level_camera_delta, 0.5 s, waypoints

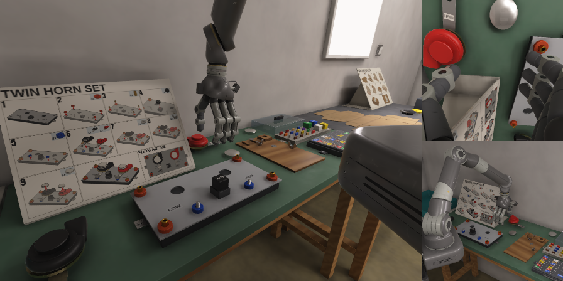R 3 221 671, -7 100 -2, 60 3 -80, 104, tips 0 -66 176, 30 61 178, 0 61 178, -30 61 178. Camera 327, 0 36 93, 100 0 0

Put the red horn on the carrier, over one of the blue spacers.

R459506597495528514493t500504500i500500500m500498500r500498500
